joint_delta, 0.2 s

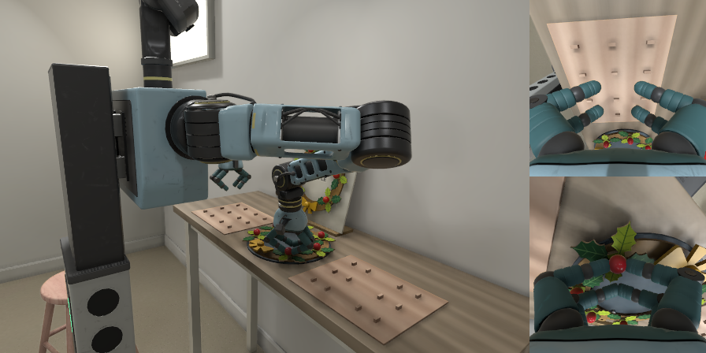R joints 94 47 -120 132 -114 64 146, 343 -125 8, 12 7 -99, -56 83 0, 12, tips 19 -14 107, 19 14 107, -19 5 107, -19 -5 107. L joints 99 74 -108 127 -94 81 50, 379 271 85, 0 0 -100, 100 -5 0, 36, tips 19 26 110, 19 -27 111, -19 -26 111, -19 26 110. Torso joints 684. Base. Camera -178 -749 397, 56 80 -22, 82 -57 1

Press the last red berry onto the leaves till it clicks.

R501503500505497501503488t500501499i500497498m500498498r500502498 L500500500501500500500500t500500500i500500500m500500500r500500500 B500500500
